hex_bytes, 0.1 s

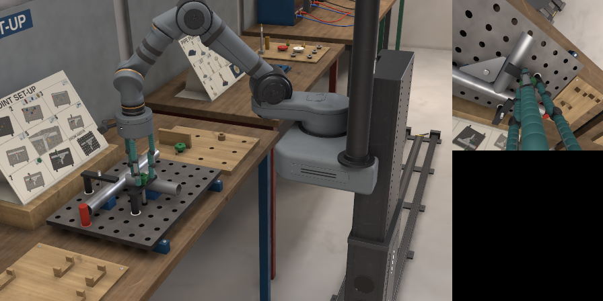R -274 790 1435, 0 100 0, 79 0 -62, 45. Base. Camera 917, -2 45 89, 100 4 0

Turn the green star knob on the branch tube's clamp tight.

800800800800800800988800800800
